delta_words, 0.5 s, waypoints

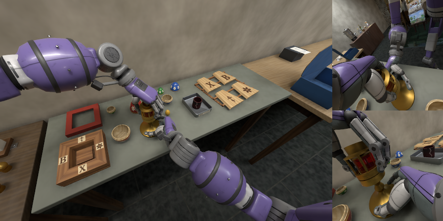R -59 461 313, -74 59 31, 38 -1 93, 49, tips 24 4 124, 18 90 125, 7 45 63, -10 43 56. L -71 366 310, 0 100 0, -96 0 26, 50, tips 16 -15 124, 21 -80 125, 4 -81 126, -13 -74 121. Base. Head -10 49. Camera 1294, 0 75 66, 100 0 0

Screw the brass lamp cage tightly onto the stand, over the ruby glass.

R down 12 near 1 tipnear 1 close 15t492514500i498486500m500500500r500500500 L left 2 away 5 cw 58 close 15t500465490i499522496m501514497r500504499 B500500500
